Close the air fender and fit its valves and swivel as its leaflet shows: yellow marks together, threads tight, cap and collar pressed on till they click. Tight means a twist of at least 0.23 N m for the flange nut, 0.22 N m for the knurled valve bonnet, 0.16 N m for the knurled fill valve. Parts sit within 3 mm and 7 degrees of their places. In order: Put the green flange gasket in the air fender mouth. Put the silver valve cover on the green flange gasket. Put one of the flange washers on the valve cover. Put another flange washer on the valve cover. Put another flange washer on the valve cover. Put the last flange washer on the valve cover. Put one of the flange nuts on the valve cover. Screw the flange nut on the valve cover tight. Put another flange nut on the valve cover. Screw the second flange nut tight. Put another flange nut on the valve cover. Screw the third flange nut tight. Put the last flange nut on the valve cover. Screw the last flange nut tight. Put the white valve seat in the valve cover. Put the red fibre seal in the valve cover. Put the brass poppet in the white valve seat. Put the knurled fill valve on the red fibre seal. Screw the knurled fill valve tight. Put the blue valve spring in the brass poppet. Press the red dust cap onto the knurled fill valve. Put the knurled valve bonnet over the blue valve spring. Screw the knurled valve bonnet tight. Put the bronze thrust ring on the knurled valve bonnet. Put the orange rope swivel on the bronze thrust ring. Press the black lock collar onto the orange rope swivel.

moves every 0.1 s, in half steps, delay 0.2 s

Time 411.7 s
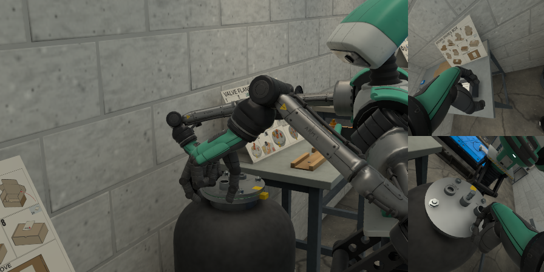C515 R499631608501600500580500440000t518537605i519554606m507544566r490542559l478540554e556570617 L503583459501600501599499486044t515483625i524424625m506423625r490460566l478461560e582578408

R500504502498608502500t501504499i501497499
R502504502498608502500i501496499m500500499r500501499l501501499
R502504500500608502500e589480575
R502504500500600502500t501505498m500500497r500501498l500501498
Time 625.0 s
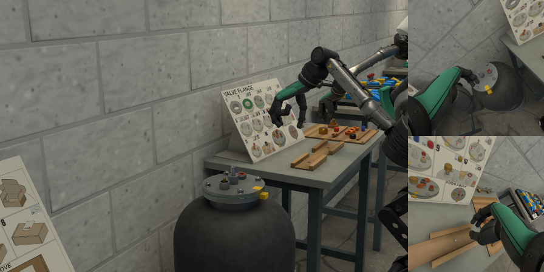C515 R623613736499600500473499596015t515532625i524561625m506562625r490540566l478539559e703541747 L562583601502600500588499453044t515483625i524424625m506423625r490460566l478461560e619578525

B494447479
B494451480
B495455482
B496459484
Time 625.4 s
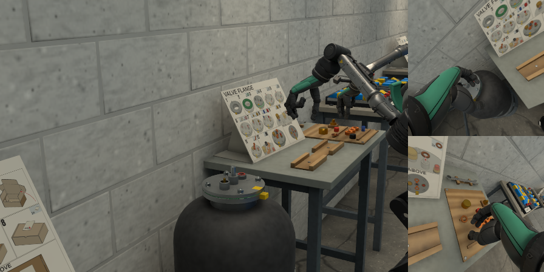C515 R646613756499600501480499598015t515532625i524561625m506562625r490540566l478539559e728541763 L577583626501600500585499448044t515483625i524424625m506423625r490460566l478461560e629578547

B496464486
B497468487
B498473489
B498478491
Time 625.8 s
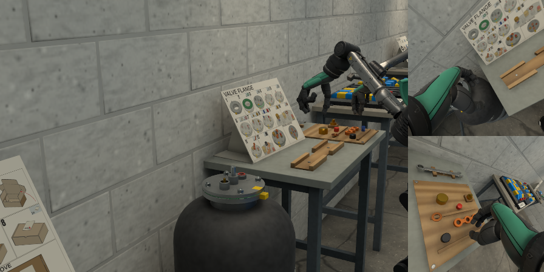C515 R665613771499600501484499599015t515532625i524561625m506562625r490540566l478539559e746541773 L589583644501600500583499444044t515483625i524424625m506423625r490460566l478461560e637578562

B498484494
B499489496
B499494498
hold
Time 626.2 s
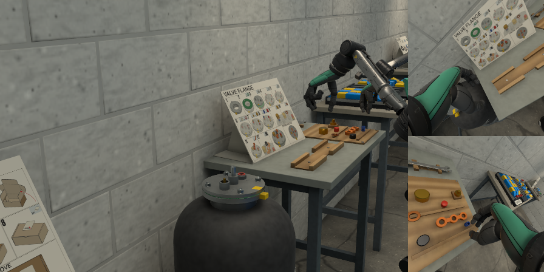C515 R675613779499600501487499599015t515532625i524561625m506562625r490540566l478539559e757541779 L597583654501600500581499442044t515483625i524424625m506423625r490460566l478461560e642578571

hold
R498500502
R487502514t500496500i500504500m500504500
R472506529
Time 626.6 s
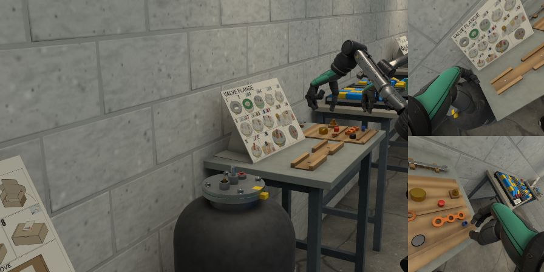C515 R677613779499600501487499599015t515532625i524561625m506562625r490540566l478539559e758541779 L598583655501600500581499441044t515483625i524424625m506423625r490460566l478461560e643578572

R455512544
R440514557
R432516566
R427516569
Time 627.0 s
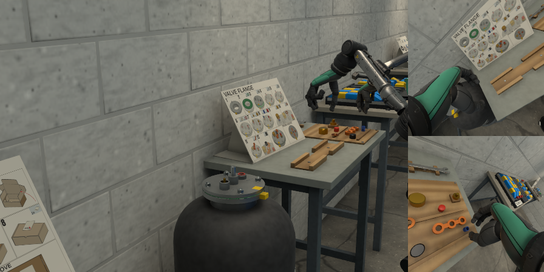C515 R672614785500600501487499599022t515528625i524565625m506565625r490540566l478539559e754542780 L598583655501600500581499441044t515483625i524424625m506423625r490460566l478461560e643578572

R427516571500498502500
R429514568
R444512556
R459510541
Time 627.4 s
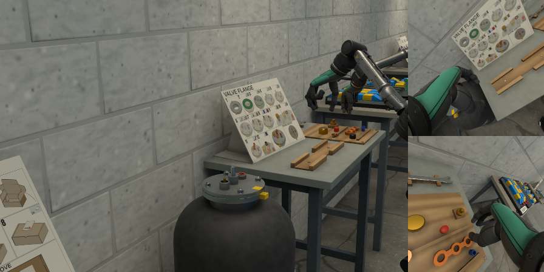C515 R657617799500600500487500599022t515528625i524565625m506566625r490540566l478539559e743546779 L597583654501600500581499441044t515483625i524424625m506423625r490460566l478461560e643578572

R472506527
R483502515
R492500509
R497500505
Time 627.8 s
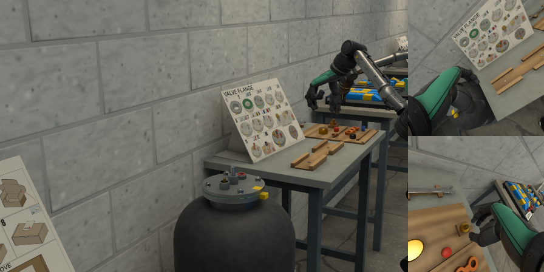C515 R648620808500600500487500599022t515528625i524565625m506566625r490540566l478539559e734550777 L597583655502600500581499441044t515483625i524424625m506423625r490460566l478461560e643578572

hold
R498500502
hold
hold
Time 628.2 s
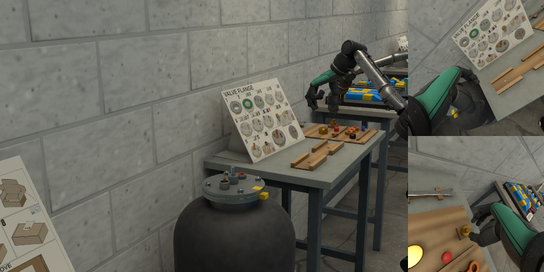C515 R647620810500600500486500599022t515528625i524565625m506566625r490540566l478539559e733550776 L597583654502600500581499441044t515483625i524424625m506423625r490460566l478461560e643578572

hold
hold
hold
R504500501
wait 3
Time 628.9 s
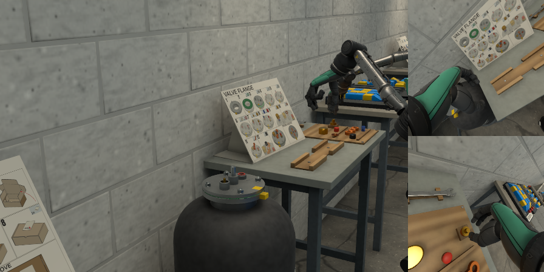C515 R647620810499600500487500599022t515528625i524565625m506566625r490540566l478539559e733550776 L597583654502600500581499441044t515483625i524424625m506423625r490460566l478461560e643578572

R500514500
R500528500
R500538498500500498500
R500538500e489508496
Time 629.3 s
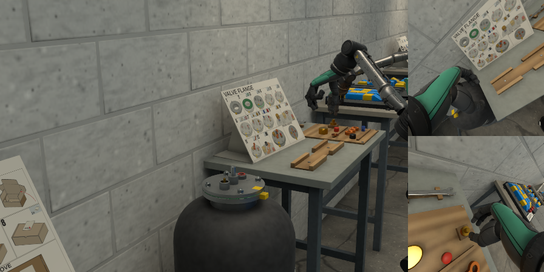C515 R647622810500600500487500599022t515528625i524565625m506566625r490540566l478539559e733551776 L597583654502600500581499441044t515483625i524424625m506423625r490460566l478461560e643578572

R500532500e491506496
R500520500e496508499
R502510498
hold
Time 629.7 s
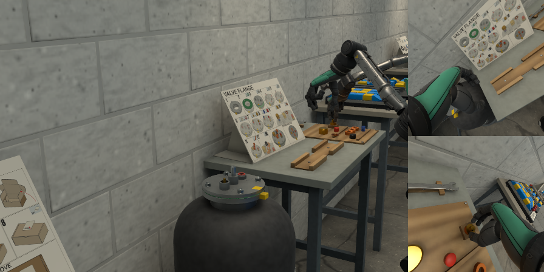C515 R647629810500600500487500599022t515528625i524565625m506566625r490540566l478539559e731553776 L597583654502600500581499441044t515483625i524424625m506423625r490460566l478461560e643578572

R500500500
hold
Rt500504500i500497500m500498500
Rt500506500i500495500m500495500
Rt500506500i500495500
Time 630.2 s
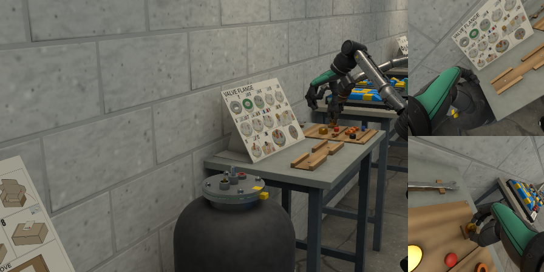C515 R647630810500600500487500599022t515528625i524565625m506566625r490540566l478539559e731554776 L597583654502600500581499441044t515483625i524424625m506423625r490460566l478461560e643578572

Rt500505500i500495500m500495500
Rt500500499i500495500m501500500
Ri500495500
Rt500505499i499498499m500497499
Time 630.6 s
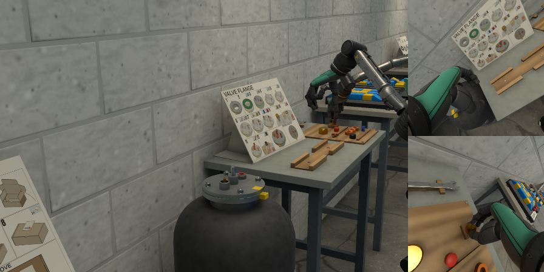C515 R647630810500600500487500599014t515533625i524560625m506563626r490540566l478539559e731554776 L597583654502600500581499441044t515483625i524424625m506423625r490460566l478461560e643578572

Rt501510498i499497498m499495498r500500498l501500499
Rr500500497l501500497
hold
Rt501509498i499495499m500495498r500500497
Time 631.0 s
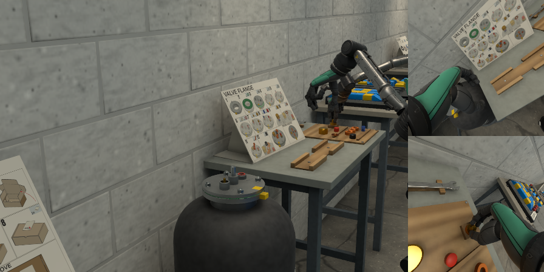C515 R647630810500600500487500599013t514533625i524559626m506562626r490540566l479539559e731554776 L597583654502600500581499441044t515483625i524424625m506423625r490460566l478461560e643578572

Rr500500497l500500498
Rl500500498
R500498500r500500497l500501498
R500488500
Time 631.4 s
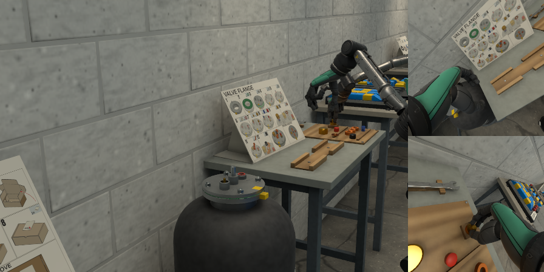C515 R647630810500600500487500599012t515534625i524559626m506562626r490540562l479539556e731554776 L597583654502600500581499441044t515483625i524424625m506423625r490460566l478461560e643578572

R500476500t501509497i499496498r500500497l500501498
R502456500
R507442497500496500500
R526436483500478500500t501510497i499495498m500494497r499501499l500501498
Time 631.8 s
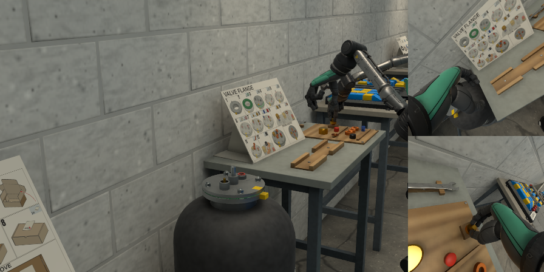C515 R647628810500600500487500599012t515534625i524559626m506562626r491540559l479540554e731553776 L597583655502600500581499441044t515483625i524424625m506423625r490460566l478461560e643578572

R551440467500458500500t501511497i499494498m500493497
R574454456500442500500t501512496i499493498
R586466448498432500500r500501499
R589474442498428502500
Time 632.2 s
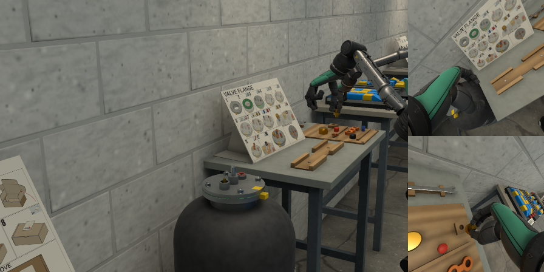C515 R652616806500600501472499596012t515534624i524560625m506563626r490541557l478541551e742546778 L597583654502600500581499441044t515483625i524424625m506423625r490460566l478461560e643578572

R587476442498426502500r500501499
R585478443498430500500e631518485
R578478448498436500500e613520478
R561482459498448500500
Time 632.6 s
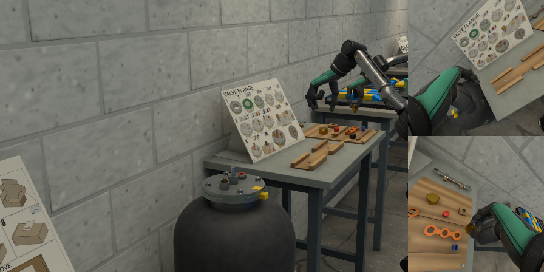C515 R669610795499600501430499571012t515535624i524560626m506563626r490542556l478542551e771546780 L598583655502600500581499441044t515483625i524424625m506423625r490460566l478461560e643578572

R545488470498462500500
R524494484498478500500
hold
hold
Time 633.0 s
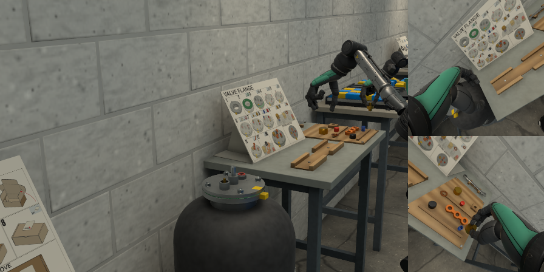C515 R682606786499600501409499541012t515535624i524560626m506563626r490542556l478542551e790551776 L598583654502600500581499441044t515483625i524424625m506423625r490460566l478461560e643578572

hold
hold
B500503501
B501508503
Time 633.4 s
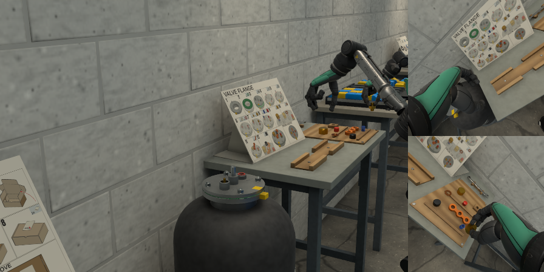C515 R683606785499600500407499537012t515535624i525560626m506563626r490542556l478542551e791551775 L597583654502600500581499441044t515483625i524424625m506423625r490460566l478461560e643578572

B501514505
B502519508
B502525510
B503531512
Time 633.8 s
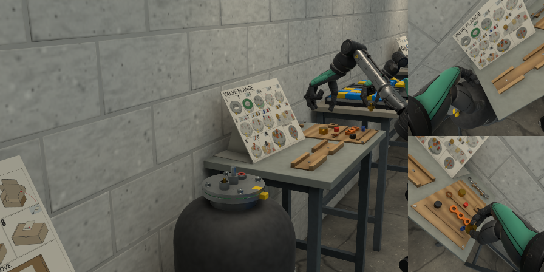C515 R680606783499600500407499537012t515535624i524560626m506563626r490542556l478542551e788551774 L596583652501600500581499442044t515483625i524424625m506423625r490460566l478461560e641578569

B503537514
B504542516
B504546517
B504551519
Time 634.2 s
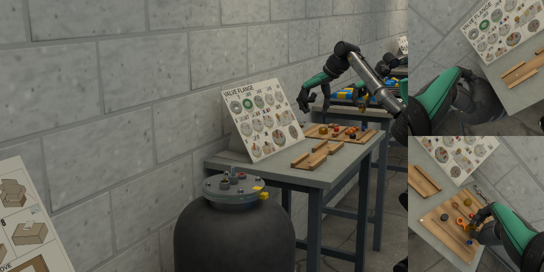C515 R667606774499600500406499533012t515535624i524560626m506563626r490542556l478542551e774551768 L587583640501600500583499445044t515483625i524424625m506423625r490460566l478461560e635578559

B504555521
B504558523
B504561524
B505564524
